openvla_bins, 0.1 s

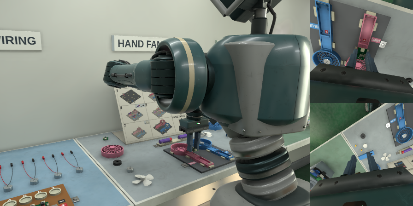R 467 -36 1076, -1 98 21, -95 5 -30, 32. L 151 176 946, -1 98 22, -84 11 -53, 24. Base. Camera 417, 1 -98 -21

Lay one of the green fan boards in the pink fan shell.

128 128 128 128 128 128 74 128 130 128 128 128 128 47 128 128 128
